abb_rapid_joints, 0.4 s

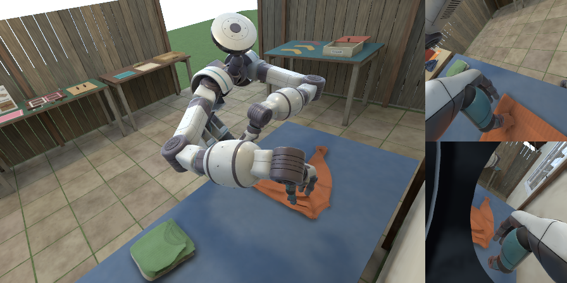R joints 93 74 -44 78 114 -94 -69, 670 -585 210, 0 1 -100, 25 97 1, 41, tips 22 27 153, 30 89 154, 6 89 154. L joints 113 -10 -87 100 89 -71 -26, 378 -383 110, 20 9 -98, 67 71 20, 41, tips 21 -27 153, 30 -89 155, 6 -89 154. Torso joints 372. Base. Camera 788 -1140 828, -52 65 -56, 83 54 -15
T_ROB_R: MoveAbsJ [92.9,73.6,-44.2,77.8,114.4,-94.4,-69.4], vmax, fine, tool0;
T_ROB_R: g_MoveTo 41.0;
T_ROB_R: Set_thumb [21.5,27.2,153.1];
T_ROB_R: Set_index [29.7,88.6,154.5];
T_ROB_R: Set_middle [5.6,88.6,154.3];
T_ROB_L: MoveAbsJ [113.4,-10.3,-86.6,100.3,89.4,-71.1,-26.2], vmax, fine, tool0;
T_ROB_L: g_MoveTo 41.3;
T_ROB_L: Set_thumb [21.2,-27.1,153.0];
T_ROB_L: Set_index [30.0,-89.1,154.6];
T_ROB_L: Set_middle [5.8,-88.5,154.4];
Set_torso [371.7];
Set_base [0.0,0.0,0.0];

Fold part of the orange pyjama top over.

T_ROB_R: MoveAbsJ [91.8,72.5,-44.5,83.8,113.8,-90.4,-64.1], vmax, fine, tool0;
T_ROB_R: g_MoveTo 41.2;
T_ROB_R: Set_thumb [21.6,27.3,153.2];
T_ROB_R: Set_index [29.6,89.4,154.3];
T_ROB_R: Set_middle [5.6,88.7,154.3];
T_ROB_L: MoveAbsJ [116.1,-5.9,-87.1,104.4,91.5,-67.0,-21.9], vmax, fine, tool0;
T_ROB_L: Set_thumb [21.3,-27.2,153.0];
T_ROB_L: Set_index [30.0,-89.4,154.2];
T_ROB_L: Set_middle [5.8,-88.4,154.2];
Set_base [0.1,0.0,0.0];
